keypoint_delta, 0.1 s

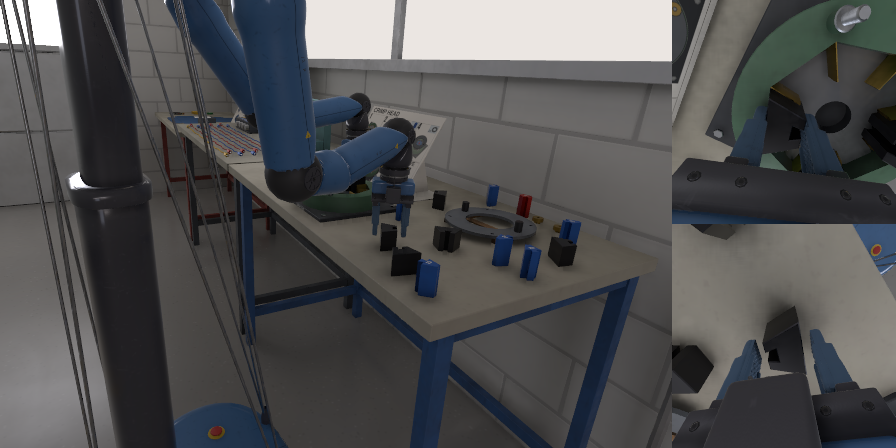R 141 357 959, 0 100 0, -100 0 9, 56. L 72 328 1341, 0 100 0, -64 0 -77, 37. Base. Camera 402, 1 34 94, 100 -4 0

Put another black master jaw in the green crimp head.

R499500499470501504530501499 L499499500494499491508499508 B500500500
